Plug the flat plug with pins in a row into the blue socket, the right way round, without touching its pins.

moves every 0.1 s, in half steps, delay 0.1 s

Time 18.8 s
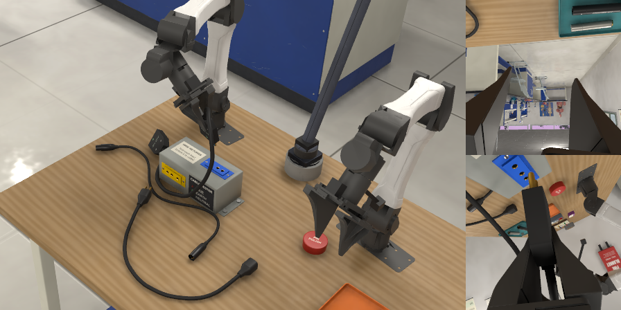C539 R503760595560565454574476562019 L567759500451573453562491422069

R487486502459470534500 L501492504522486511500
R491486487460474530500 L501490502514490508500
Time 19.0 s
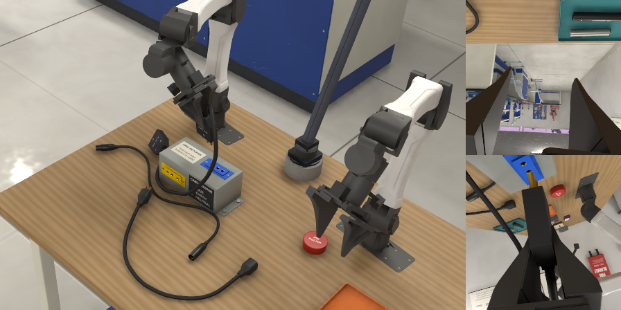C539 R502760596558566452572487569019 L567759500451574454565497424069

R504496474468484522500
R515506465475492513500
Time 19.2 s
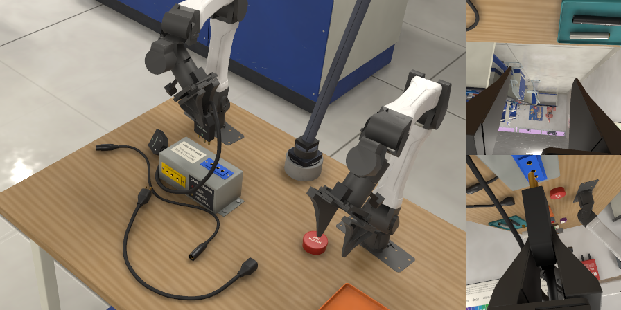C539 R502759597557567452568495573019 L568759499451575455567499426069

R522512467481494507500
R528510475487496502500
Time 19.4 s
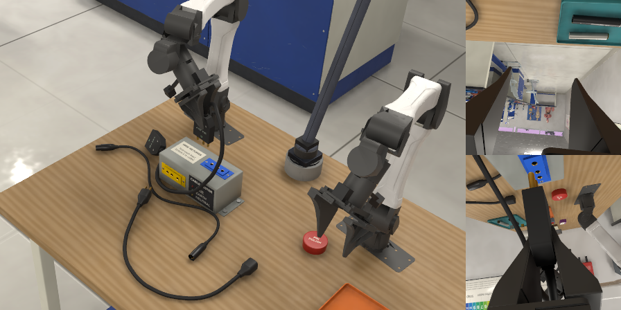C539 R503761596556567451567499574019 L568759499451575455568500426069

R520500481489498501500
R513492483
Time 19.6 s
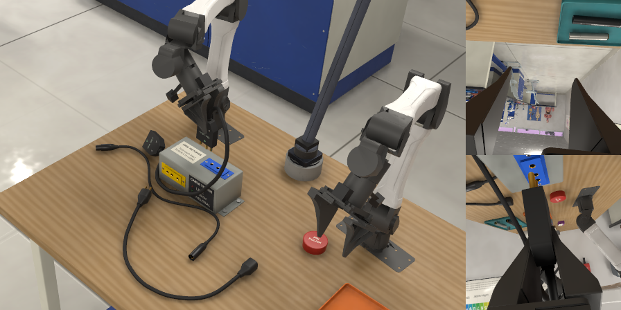C539 R504763595556567451566499575019 L568759499451575455568500426069

hold
hold
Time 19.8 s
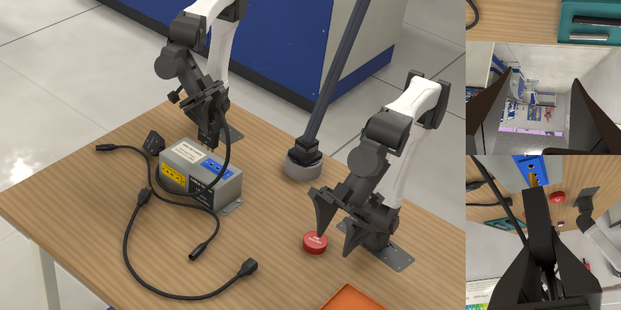C539 R505763594556567451566499575019 L568759499451575455568500426069

R515494465484500499500
R522502446478500498500
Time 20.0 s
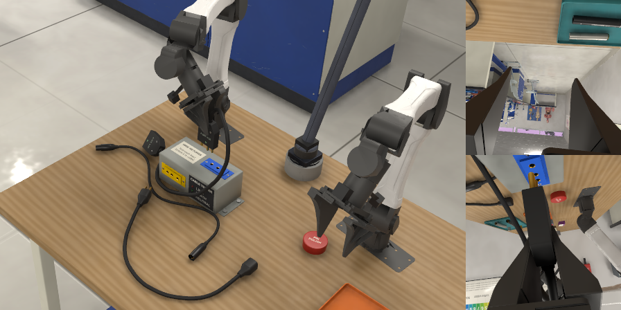C539 R505763594556567451566499575019 L568759499451575455568500426069

R533512437476498497500
R534514441476498495500
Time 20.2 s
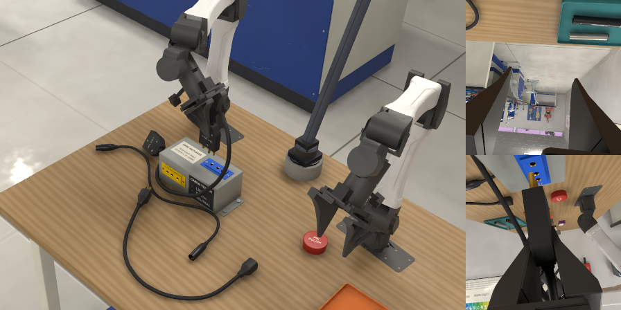C539 R506765592556566450566500575019 L568759499451575455568500426069

R532510455480496496500
R526504470484496497500
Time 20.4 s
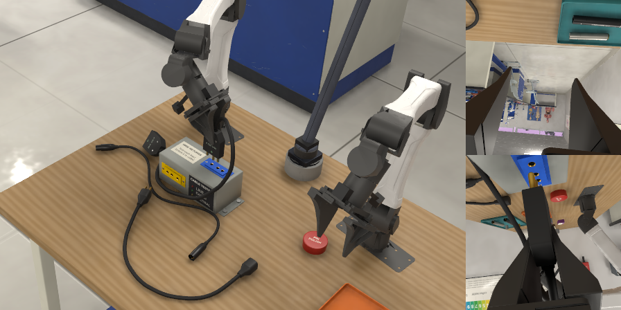C539 R509768590557565450566500575019 L568759499451575455568500426069

R519496479488496498500
hold
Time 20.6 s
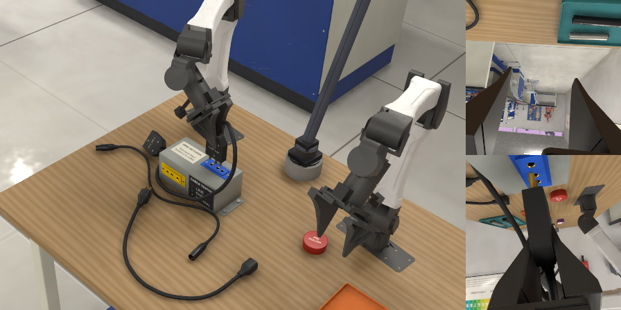C539 R510769589558564449565501576019 L568759499451575455568500426069

hold
hold
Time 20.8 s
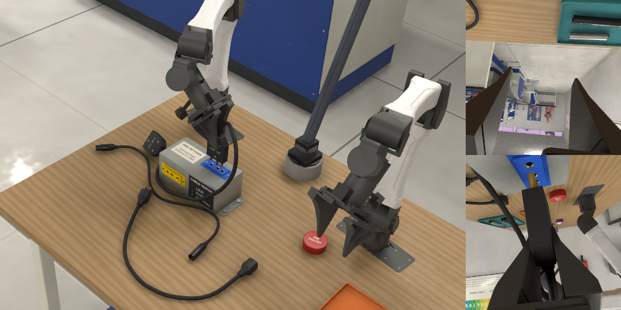C539 R511769588558564450565501576019 L568759499451575455568500426069

R510492482488498498500
R511496478486498498500
R511500478
R511502483
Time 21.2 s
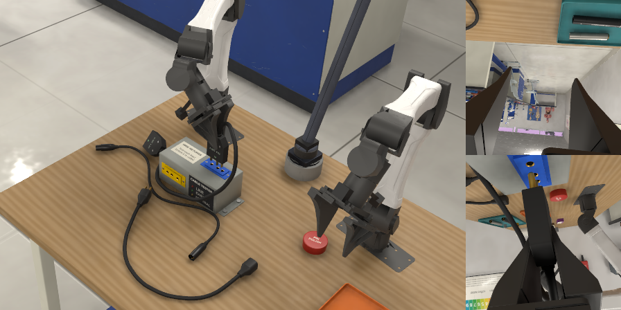C539 R511770588558564449565501576019 L568759499451575455568500426069

R509508490494498500500
R505516497498500501500
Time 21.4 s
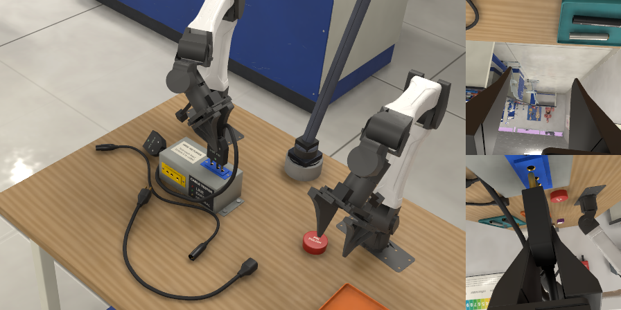C539 R511771588558563449566501576019 L568759499451575455568500426069

R505528506505500504500
R500538513510502503500
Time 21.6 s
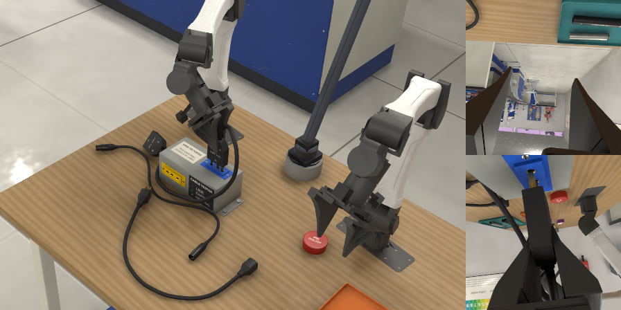C539 R511772588558563449565501576019 L568759499451575455568500426069

R500534515512502503500
R500532515
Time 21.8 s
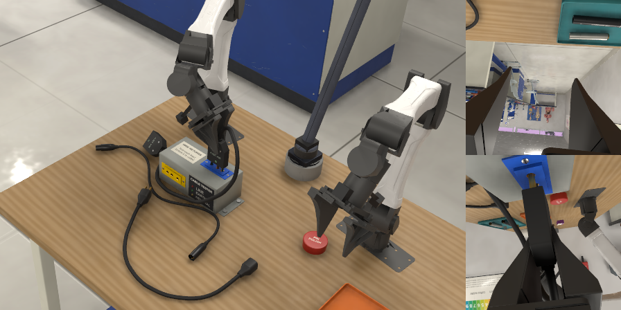C539 R511773588558564449565501576019 L568759499451575455568500426069

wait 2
R495554532524504503500
R490578549538508505500
R485602571552510507500
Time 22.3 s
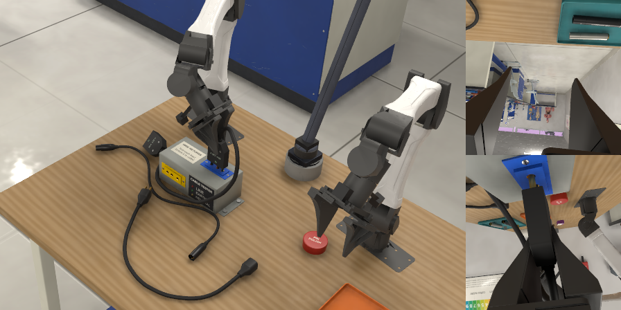C539 R511773588558564449565501576019 L568759499451575455568500426069

R483624593566510509500
R482644618578512511500
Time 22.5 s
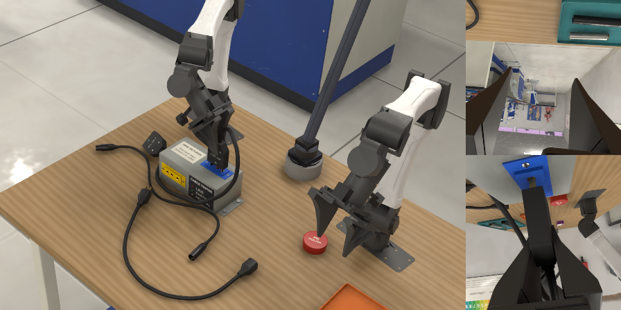C539 R511775588557565450565501576019 L568759499451575455568500426069

R481658642592514515500
R479668669603514518500
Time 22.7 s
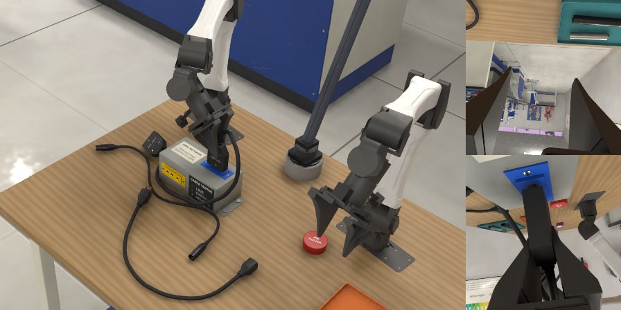C539 R511777588558566451565499576019 L568759499451575455568500426069

R477672689610514522500
R476666693612514523500
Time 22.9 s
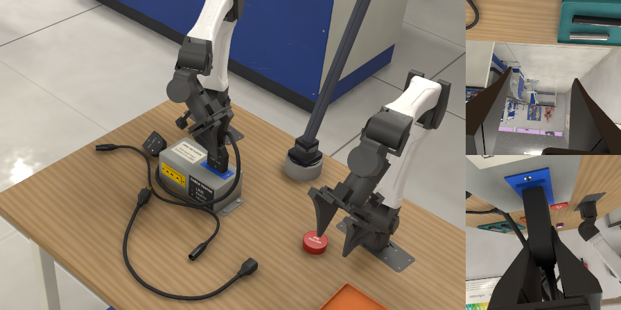C539 R511779589558566452565498576019 L568759499451575455568500426069

R477662689610514522500
R478648667597514518500
R480630638583514514500
R481610611567512512500
R487590586552510507500
R491568560538508505500
R495546536522506502500
R499524516511502499500
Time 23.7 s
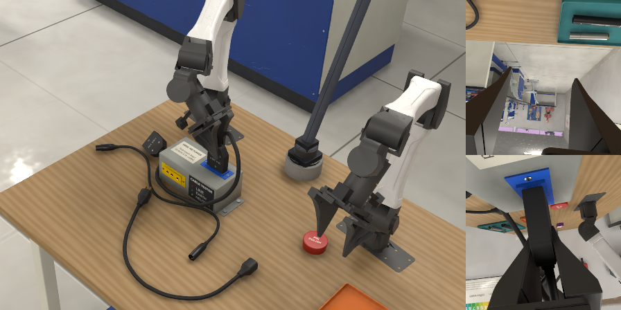C539 R511776588558564450565500576019 L568758499451575455568500426069

R504500499499500498500
R510472482483496495500
R512446466473494494500
R513442464471494493500
hold
R511444464471494493500
hold
R510448467473494494500
R506472481484496497500
R503494497496498499530
R502500501500500500500
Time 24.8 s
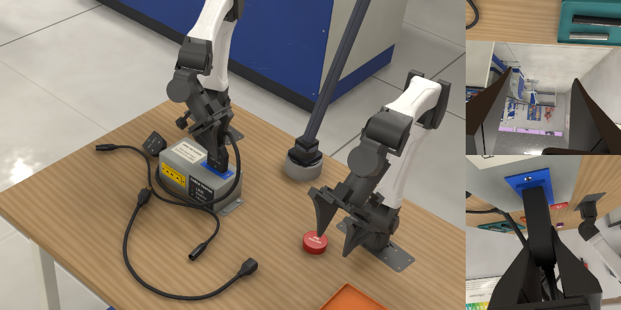C539 R511776588558564450565500576021 L568758499451575455568500426069

hold
hold
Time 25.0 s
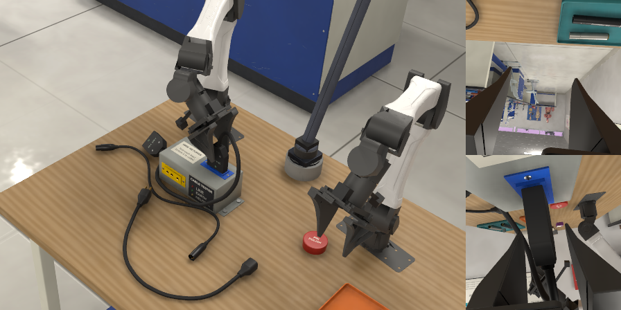C539 R511776588559564450565500576049 L568758499451575455568500426069

R498498501
R484486512
R466470523
R449452539499502502500
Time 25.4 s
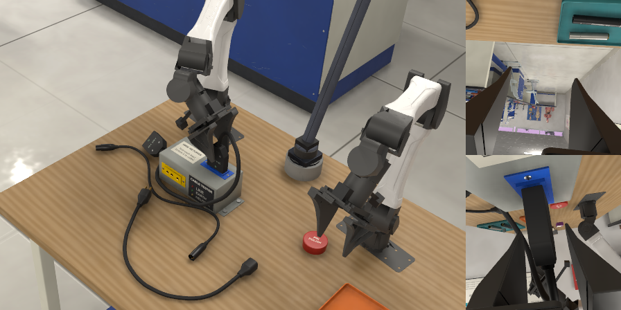C539 R511777588558564450565500576049 L568758499451575455568500426069

R435432550499502504500
R436432560498504508500
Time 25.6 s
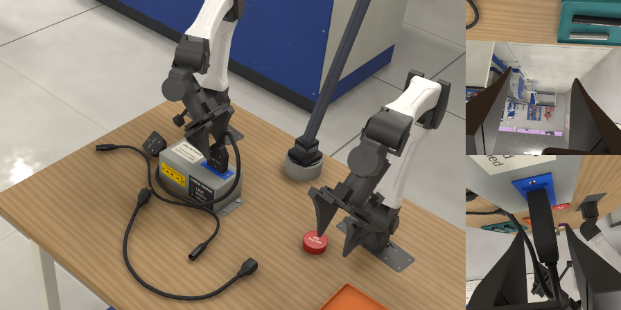C539 R507775589557565449567500574049 L568758499451575455568500426069

R442442570501506511500
R451458575502510513500
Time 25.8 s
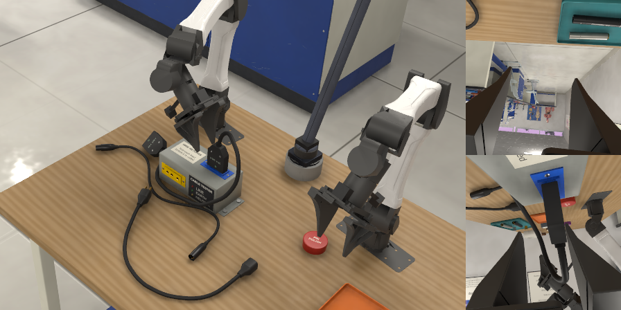C539 R500771591553566447569502572049 L568758499451575455568500426069

R455470574506512516500
R458476565505512518500
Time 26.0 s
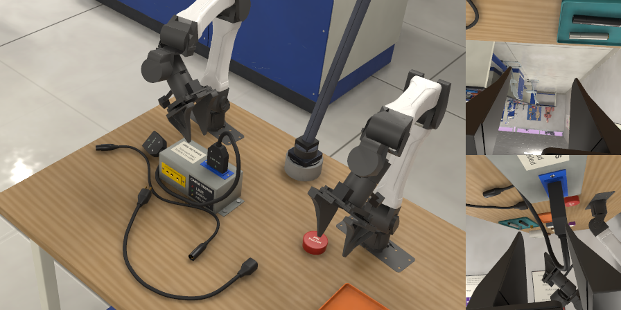C539 R496768596550567445572504570049 L568758499451575455568500426069

R458480556506512521500
R463484547505510518500
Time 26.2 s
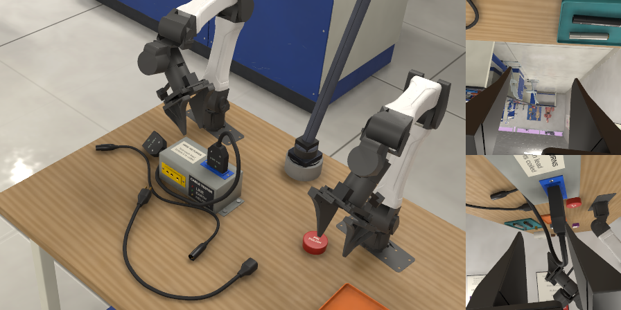C539 R493767600546569444574505567049 L568758499451575455568500426069

R468486538506508516500
R477488529
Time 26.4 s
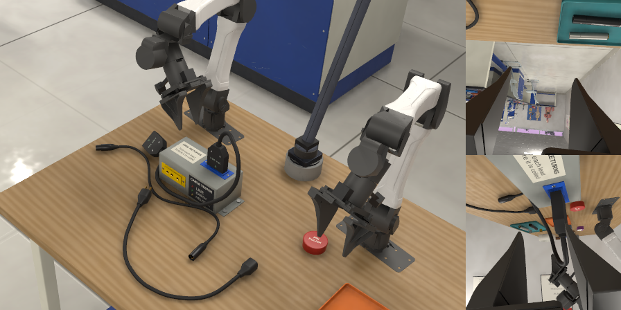C539 R490766603542571443576506565049 L568758499451575455568500426069

R484488520503502511500
hold
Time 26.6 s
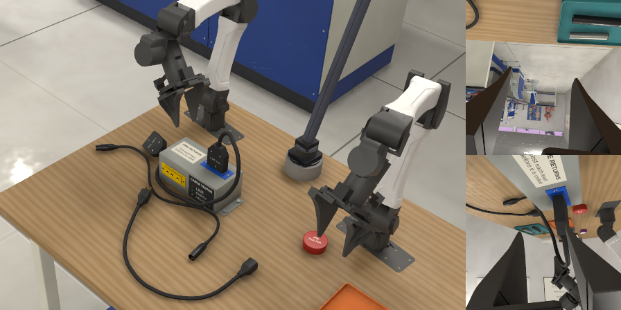C539 R489766605540572443577507563049 L568758499451575455568500426069

hold
hold
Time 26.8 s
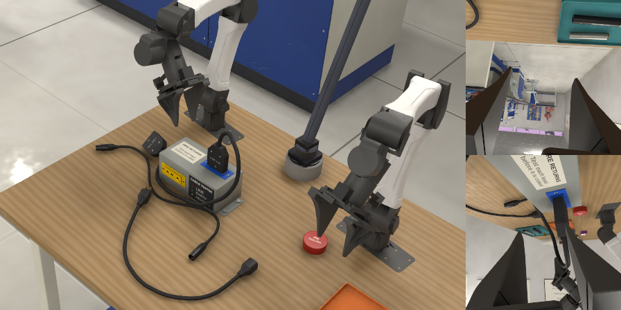C539 R488766606539573444577507563049 L568758499451575455568500426069

hold
hold
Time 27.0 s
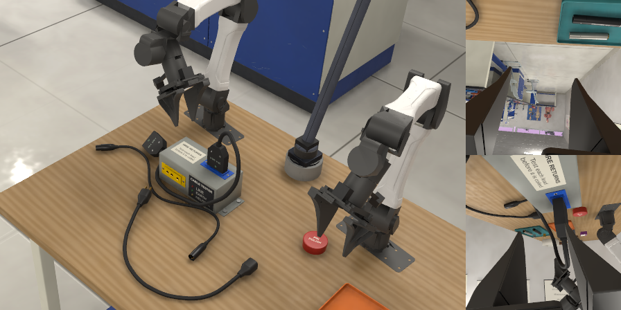C539 R488766606539573444577507563049 L568758499451575455568500426069

hold
hold
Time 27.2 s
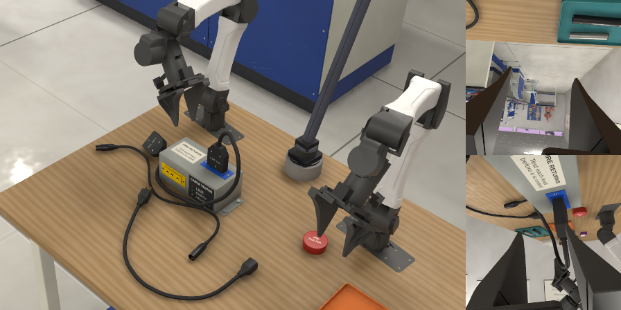C539 R488766606539573444577507563049 L568758499451575455568500426069

hold
hold
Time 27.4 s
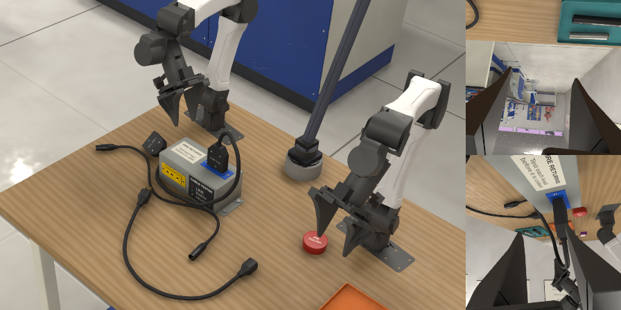C539 R488766606539573444577507563049 L568758499451575455568500426069

hold
hold
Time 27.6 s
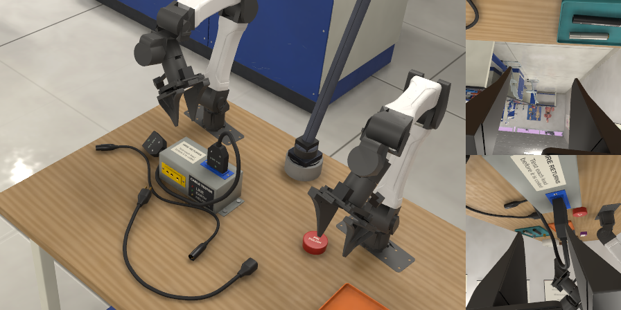C539 R488766606539573444577507563049 L568758499451575455568500426069

done
